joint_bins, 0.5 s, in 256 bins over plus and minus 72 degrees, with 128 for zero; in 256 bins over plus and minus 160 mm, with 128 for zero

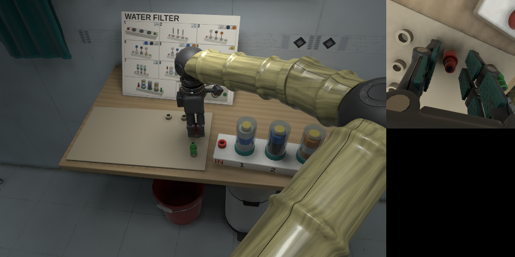R joints 111 29 63 98 -73 -72 132, 763 -55 54, 0 -1 -100, -94 -33 0, 40. Torso joints 583. Base. Camera 159 -322 722, 63 29 -72, 36 -93 -6

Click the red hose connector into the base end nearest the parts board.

127 128 127 128 127 129 128 90 128 128 128 128
